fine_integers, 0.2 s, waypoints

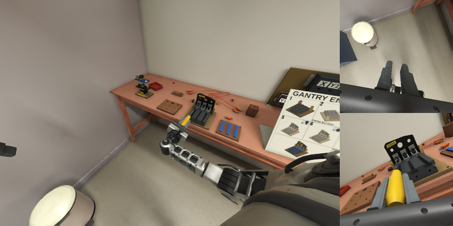R 520 -319 72, 56 -83 0, -80 -54 -26, 25. L 387 250 312, 38 -1 -93, 0 -100 1, 18. Base. Camera 118 -34 537, 70 -31 -64, -41 -91 0
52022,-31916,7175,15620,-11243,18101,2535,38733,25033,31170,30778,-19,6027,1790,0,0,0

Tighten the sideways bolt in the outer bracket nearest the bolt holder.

51982,-31892,7140,14104,-15244,20590,1548,38733,25024,31150,30783,-18,6024,1789,-1,-2,0
